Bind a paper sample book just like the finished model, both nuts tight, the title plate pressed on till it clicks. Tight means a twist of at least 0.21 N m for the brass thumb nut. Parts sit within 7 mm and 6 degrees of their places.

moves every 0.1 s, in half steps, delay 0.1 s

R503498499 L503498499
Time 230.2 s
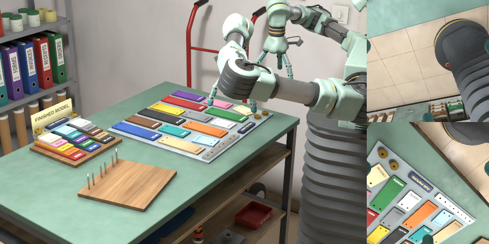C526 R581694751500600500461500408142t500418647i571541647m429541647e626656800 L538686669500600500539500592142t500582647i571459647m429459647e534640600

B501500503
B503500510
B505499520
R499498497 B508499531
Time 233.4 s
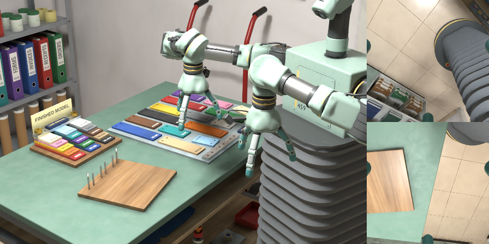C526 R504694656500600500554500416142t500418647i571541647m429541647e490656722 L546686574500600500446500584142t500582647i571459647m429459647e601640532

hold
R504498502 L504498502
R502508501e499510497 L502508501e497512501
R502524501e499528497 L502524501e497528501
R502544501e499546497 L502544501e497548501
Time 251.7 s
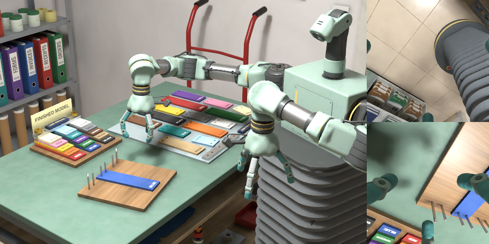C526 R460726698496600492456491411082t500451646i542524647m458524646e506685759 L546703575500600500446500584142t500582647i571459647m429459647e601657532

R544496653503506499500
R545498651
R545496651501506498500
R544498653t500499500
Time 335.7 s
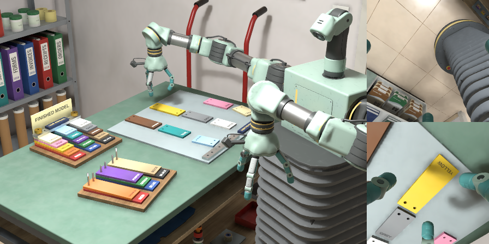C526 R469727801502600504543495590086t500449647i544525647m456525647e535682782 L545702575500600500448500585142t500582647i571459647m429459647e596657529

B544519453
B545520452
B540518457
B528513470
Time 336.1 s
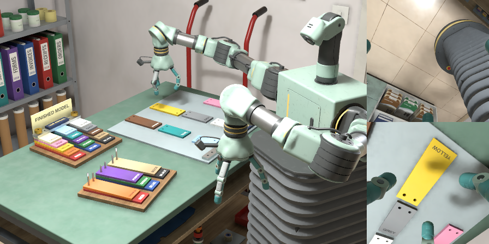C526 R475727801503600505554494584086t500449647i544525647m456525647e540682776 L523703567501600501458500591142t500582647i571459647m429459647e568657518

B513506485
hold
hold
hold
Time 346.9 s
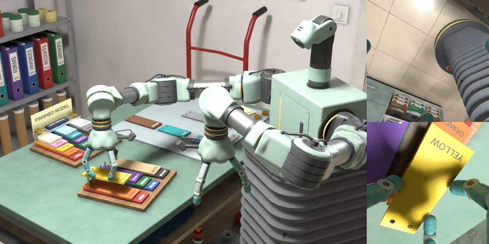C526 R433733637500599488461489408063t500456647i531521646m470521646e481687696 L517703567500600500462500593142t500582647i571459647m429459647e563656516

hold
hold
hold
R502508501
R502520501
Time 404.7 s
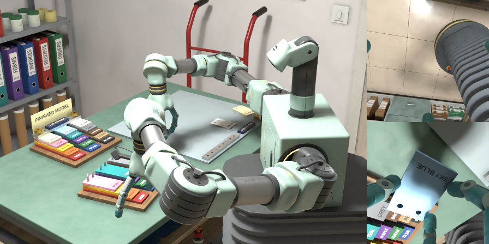C526 R473726691507600496586492449060t500455647i527520646m472520646e528679726 L474703549500600500497500600142t500582647i571459647m429459647e500657485

R407494417498602499500
R409496416498602499500
R409498416500600500500
R410498414499600502500
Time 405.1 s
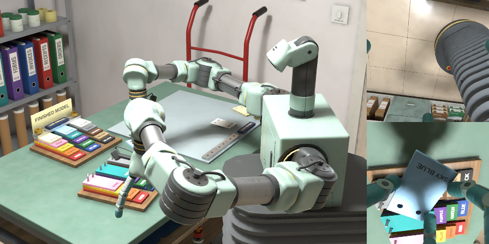C526 R456726677504600492540491409060t500455647i527520646m472520646e511682716 L474703549501600500497500600142t500582647i571459647m429459647e500656485

R409496416499600502500
R413498418499598502500
R427510432499582502500
R446524449499562502500
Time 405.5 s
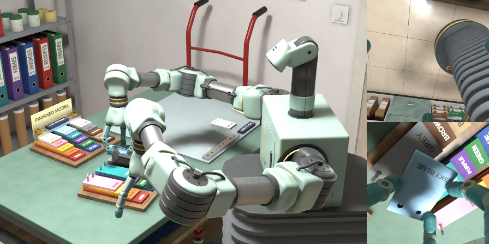C526 R440726663499600491482491402060t500455647i527520646m472520646e498686702 L474703549501600500497500600142t500582647i571459647m429459647e500656485

R470536472499536502500
R488536486
R501526498
hold
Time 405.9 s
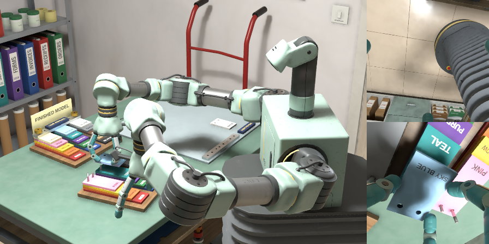C526 R434732658497600491461490408060t500455647i527520646m472520646e495691698 L474703549501600500497500600142t500582647i571459647m429459647e500656485

hold
hold
R501500498
R500502500
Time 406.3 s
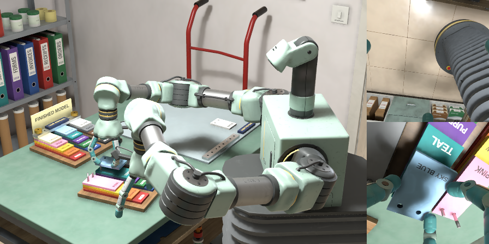C526 R434733658496600491461490408060t500455647i527520646m472520646e495691699 L474703549501600500497500600142t500582647i571459647m429459647e500656485

R500504500
R502504501
R503504499
R503504499
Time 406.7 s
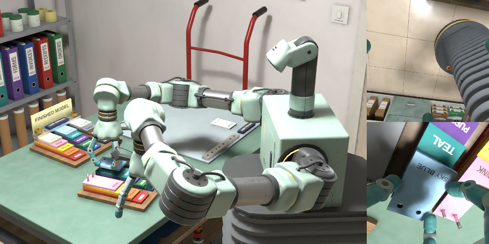C526 R434735658496599491462490408060t500455647i527520646m472520646e495692699 L474703549501600500497500600142t500582647i571459647m429459647e500656485

hold
hold
hold
R503504499
R503512499
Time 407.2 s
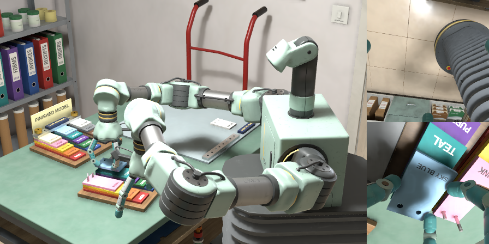C526 R434735658496599491462490408060t500455647i527520646m472520646e495692699 L474703549501600500497500600142t500582647i571459647m429459647e500656485

R503514499
R503512499t500505499i500497499
R503506499t500502500i500499500m500499500
R503504499t500499500i501500500m499500500
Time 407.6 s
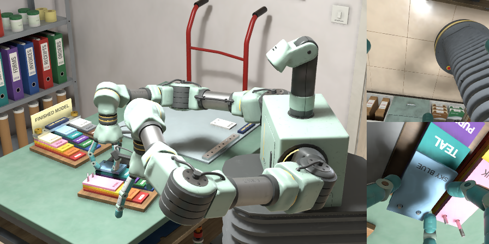C526 R434738658496600491461490408060t500454647i527520646m472520646e496694699 L474703549501600500497500600142t500582647i571459647m429459647e500656485

Rt500498500i502501500m498501500
Rt500497500i503502500m496502500
Rt500496500i504502500m496503500
Ri511504501m491504501
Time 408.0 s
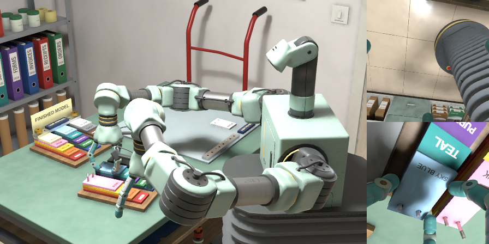C526 R434738658496599491462490408067t500451647i530522646m468522646e496694699 L474703549501600500497500600142t500582647i571459647m429459647e500656485

Rt500501500i510503501m491502501
R503494499t500503500i508502500
R503470499i504500500
R507444505500502500500
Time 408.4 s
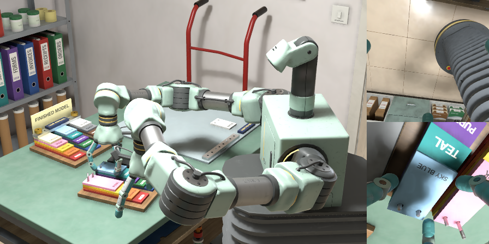C526 R434738658496600491462490408078t500452647i540524646m460524647e496694699 L474703549501600500497500600142t500582647i571459647m429459647e500656485

R524428525500504500500m499500500
R550432551501506498500t500499500i501500500m499500500
R578454583501510498500
R595476603501512498500m499500500
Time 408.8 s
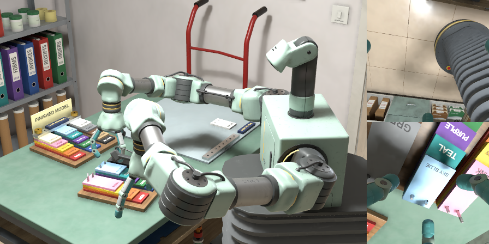C526 R440726665496600491459491409079t500452647i541524647m459524647e501687706 L474703549501600500497500600142t500582647i571459647m429459647e500656485

R605492616500514500500
R607496617500512500500m499501500
R610498616501512498500
R608498615503514499500
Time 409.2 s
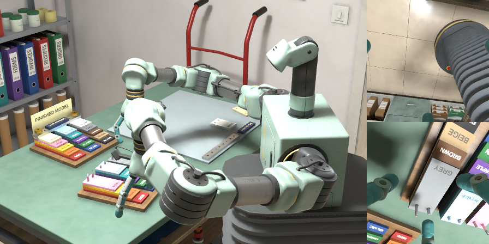C526 R459726686495600492452490413080t500452647i541524647m459524647e521687722 L474703549501600500497500600142t500582647i571459647m429459647e500656485

R608498615503514499500
R608498615501514498500t500499500i501501500m499500500
R608496615501512498500
R608496615501512498500
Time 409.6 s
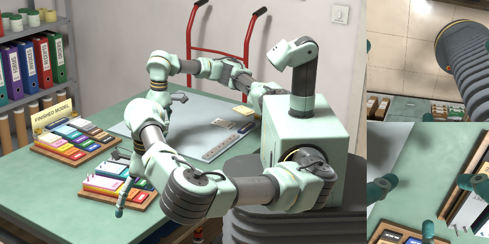C526 R477726706495600493444491417081t500451647i542524647m458524647e545684733 L474703549501600500497500600142t500582647i571459647m429459647e500656485

R608496615501514498500
R608496615501514498500t500499500i501500500m499501500
R607496617503514499500
R607498617503514499500e608468496
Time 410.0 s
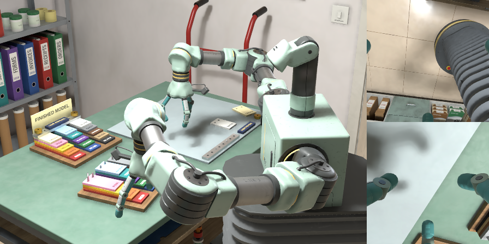C526 R496726727495600494438492422083t500450647i542524647m457525647e569676735 L474703549501600500497500600142t500582647i571459647m429459647e500656485

R607498617503514499500e597476491
R608498615501514498500i501501500m499500500
R608496615501512498500
R608496615501512498500
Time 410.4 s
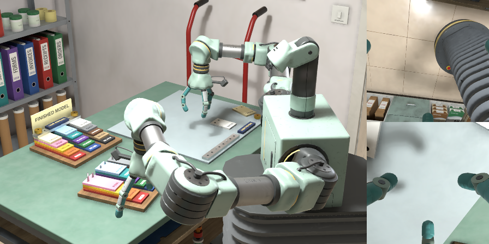C526 R515726747495600494431493428084t500450647i543525647m457525647e586671733 L474703549501600500497500600142t500582647i571459647m429459647e500656485

R608496615503514499500
R608496615503514499500t500499500m499501500
R608496615503514499500i501500500
R607498617503512499500e510494496
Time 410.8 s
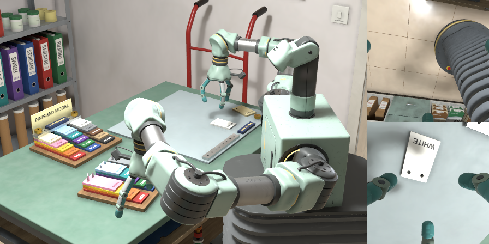C526 R533726768495600495426493433085t500449647i543525647m456525647e594668730 L474703549501600500497500600142t500582647i571459647m429459647e500657485

R605496616503514499500e495502502
R603502611503514499500t500499500i501501500
R588520594503512499500
R568544570503508499500
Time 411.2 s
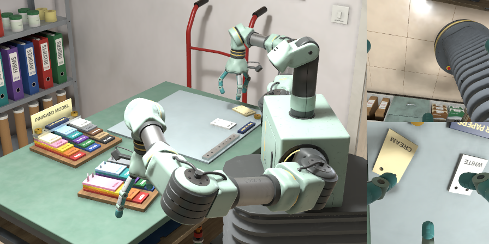C526 R551727788495600496421494440086t500449647i544526647m456526647e593668731 L474703549501600500497500600142t500582647i571459647m429459647e500657485

R539562541
R517566516
R504546502
hold
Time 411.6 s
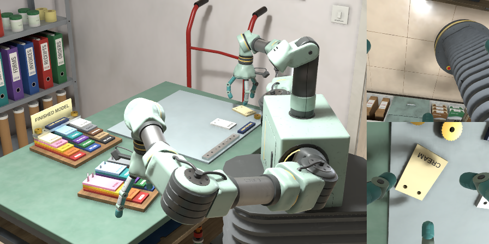C526 R556738793496600497420494441087t500449647i544526647m456526647e590673732 L474703549501600500497500600142t500582647i571459647m429459647e500657485

hold
hold
hold
R501520498
R501540498
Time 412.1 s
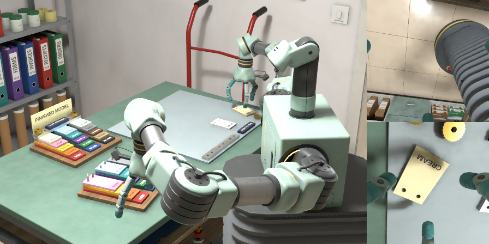C526 R556739793496600497420495441087t500449647i544526647m456526647e591674732 L474703549501600500497500600142t500582647i571459647m429459647e500657485

R501554498
R501546498
R501530498
R501516498
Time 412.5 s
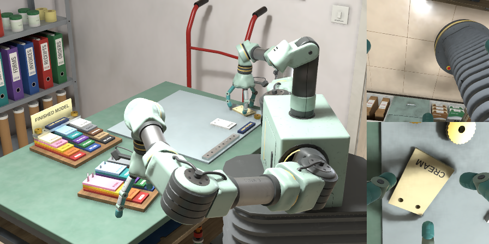C526 R556748793496600497420495441087t500449647i544526647m456526647e590678733 L474703549501600500497500600142t500582647i571459647m429459647e500657485

hold
hold
hold
Rt500504500i496498500m503498500
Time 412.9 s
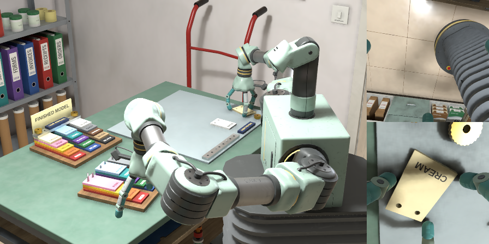C526 R556749793496600497420495441087t500449647i544526647m456526647e589678733 L474703549501600500497500600142t500582647i571459647m429459647e500657485

Rt500512500i490494500m510494500
Rt500512500i490494500m510494500
Rt500512500i490494500m510494500
Rt500502499i498498499m502498499
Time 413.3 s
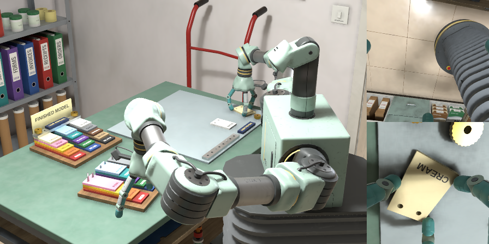C526 R556749793496600497420495441070t500455647i536522647m464522647e589678733 L474703549501600500497500600142t500582647i571459647m429459647e500657485

Rt500505499i495496499m505496499
Rt500508498i493495498m507495498
hold
Rt500511498i492494498m507494498
Ri494494499
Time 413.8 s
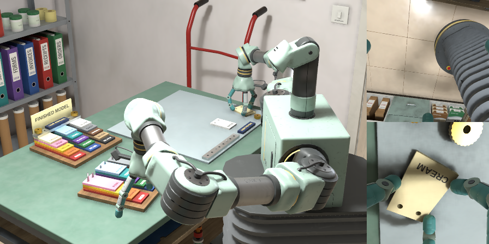C526 R556749793496600497420495441064t500455646i531521645m469520646e589678733 L474703549501600500497500600142t500582647i571459647m429459647e500657485

hold
hold
R501494498t500509499i498495500m503495499
R501484498i499495500m502495499
R501462498t500508499m501495500
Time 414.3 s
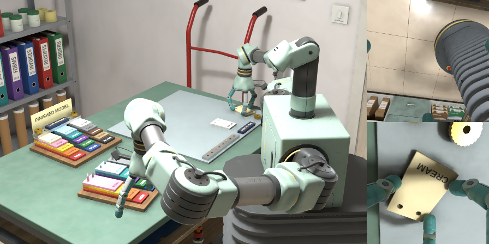C526 R556749793496600497420495441062t500455646i530521646m471520646e589678733 L474703549501600500497500600142t500582647i571459647m429459647e500657485

R503438497i500495499e502478501
R503418497t500507499m499495499e500470500
R500412494m499495499e498466499
R487412479500498500500i501496500e504464495
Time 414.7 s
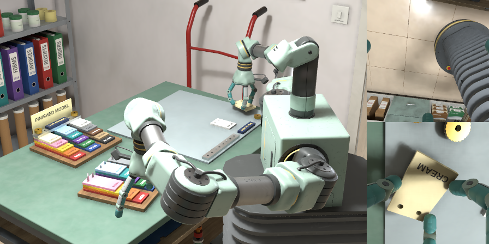C526 R556738793496600497420495441062t500455646i530521646m471520646e590673732 L474703549501600500497500600142t500582647i571459647m429459647e500657485

R470420459500496500500m499495500
R442444428499494502500
R420470401499490502500
R405490382497488501500
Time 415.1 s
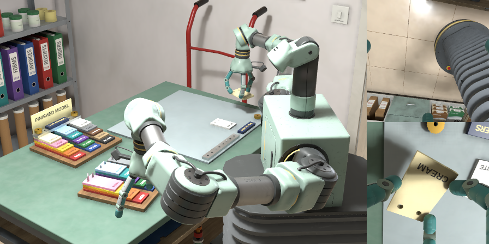C526 R549726785496600497421495439063t500455646i531521646m470520646e595667730 L474703549501600500497500600142t500582647i571459647m429459647e500657485

R401496375497488501500
R399498375497488501500e487512505
R400498377499488502500e474520511
R400498377499488502500e459526515
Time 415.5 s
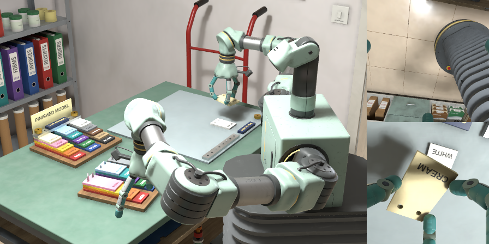C526 R531726764496600496426494433063t500455646i531521646m470520646e594669731 L474703549501600500497500600142t500582647i571459647m429459647e500657485

R400496377497488501500
R401496375497488501500
R400496377497488501500
R400498377499488502500
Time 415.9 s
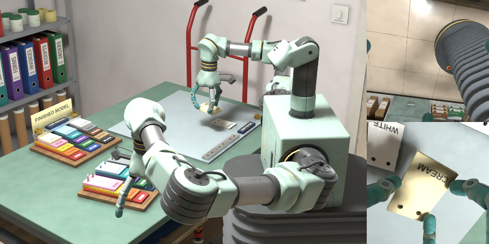C526 R513726743496600496431494428063t500455646i531521646m470520646e583672734 L474703549501600500497500600142t500582647i571459647m429459647e500656485

R400498377497488501500i502495500m498495500
R402498378497488501500
R402496376497488501500
R402496378499488502500
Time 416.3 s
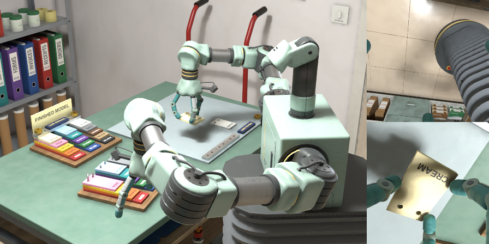C526 R495726722496600494436493423064t500455646i532521646m469520646e564678735 L474703549501600500497500600142t500582647i571459647m429459647e500656485

R401496375499488502500
R400496377499488502500
R400496377499488502500e357532459
R402498378499488502500
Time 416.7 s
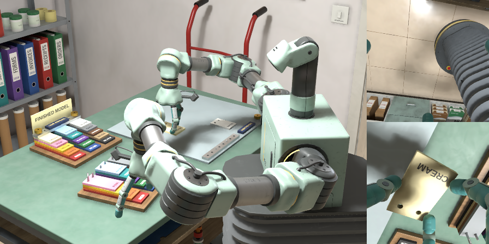C526 R477726701496600494442493419064t500455646i532521646m469520646e539686731 L474703549501600500497500600142t500582647i571459647m429459647e500656485

R402496378499486502500
R402496376497488501500
R402496376499488502500
R400496377499488502500
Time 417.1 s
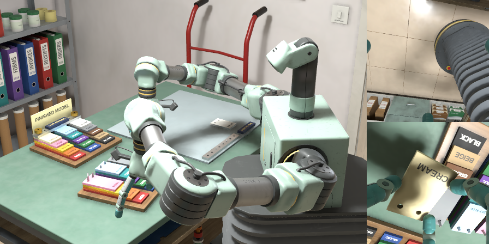C526 R460726680496600492448492415064t500455646i532521646m469520646e516688719 L474703549501600500497500600142t500582647i571459647m429459647e500657485

R400498377499488502500
R400496377499488502500
R404498377499488502500
R406496382498488504500
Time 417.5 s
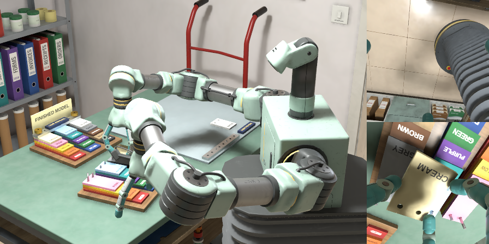C526 R441726659497600492455491411064t500455646i532521646m469520646e496687700 L474703549501600500497500600142t500582647i571459647m429459647e500656485

R413498392498488504500
R438510422
R465524455m500496499
R489524485
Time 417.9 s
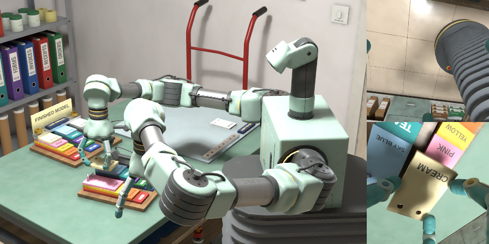C526 R427727641497600491461491409064t500455646i532521646m469520646e486686684 L474703549501600500497500600142t500582647i571459647m429459647e500656485

hold
hold
hold
hold
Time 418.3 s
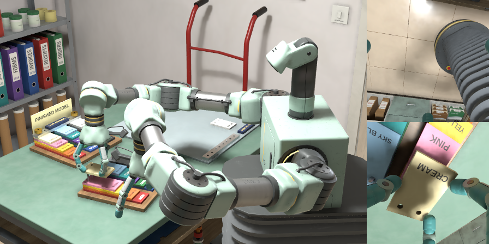C526 R426730640496600491461490409064t500455646i532521646m469520646e486687684 L474703549501600500497500600142t500582647i571459647m429459647e500656485

R502500501498498499500
R504502502
R504504502
R504504502498500499500
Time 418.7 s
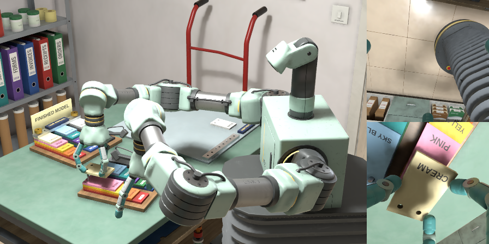C526 R426730640496599490461490408064t500455646i532521646m469520646e486688684 L474703549501600500497500600142t500582647i571459647m429459647e500656485

R503504499
R503504499
R503502499
hold
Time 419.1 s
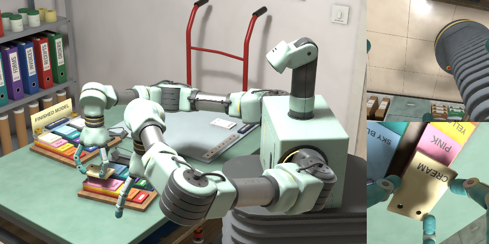C526 R426731640497599489461489409064t500455646i532521646m469520646e486689684 L474703549501600500497500600142t500582647i571459647m429459647e500656485

hold
R504502500
R504508500
R503512499
R502512501
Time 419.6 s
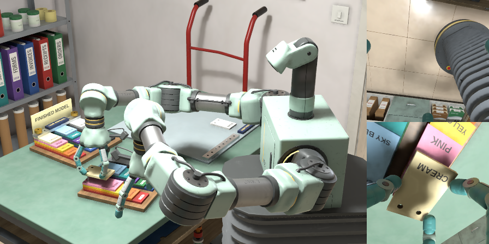C526 R426733640497599489461489409064t500455646i532521646m469520646e486690684 L474703549501600500497500600142t500582647i571459647m429459647e500656485

R503508499t500506500i500496499m500495500
R503506499
R503502499
hold
